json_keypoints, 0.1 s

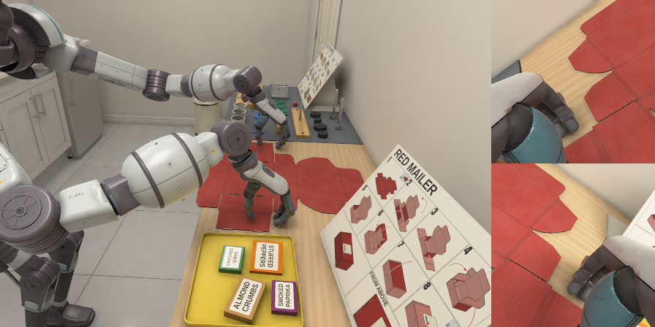R 880 -223 884, -10 0 -99, 99 -4 -10, 50, tips 21 22 153, 30 92 155, 6 93 154. L 901 242 888, -10 0 -99, -99 5 10, 50, tips 21 -22 153, 30 -92 155, 6 -93 154. Base. Camera 847 -1011 1460, -3 88 -47, 100 4 3
{"right": {"points": [892.1, -223.5, 1003.2, 844.9, -222.1, 887.4, 915.0, -224.7, 880.3], "thumb": [21.2, 21.9, 153.4], "index": [29.9, 92.3, 154.6], "middle": [6.0, 93.1, 154.5]}, "left": {"points": [913.3, 242.0, 1007.7, 866.2, 243.3, 891.8, 936.2, 240.0, 884.7], "thumb": [21.1, -21.7, 153.4], "index": [29.6, -91.7, 154.8], "middle": [6.0, -93.2, 154.5]}, "base": [0.0, 0.0, 0.000]}

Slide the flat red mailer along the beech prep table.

{"right": {"points": [891.9, -223.2, 1000.4, 844.1, -222.0, 884.9, 913.8, -224.5, 877.4], "thumb": [21.5, 22.6, 153.4], "index": [30.1, 93.3, 154.7], "middle": [5.9, 93.0, 154.5]}, "left": {"points": [912.5, 241.7, 1007.6, 865.8, 242.9, 891.6, 935.7, 239.8, 884.8], "thumb": [21.4, -22.4, 153.4], "index": [29.6, -93.0, 154.8], "middle": [6.0, -93.1, 154.5]}, "base": [-0.1, 0.0, 0.000]}
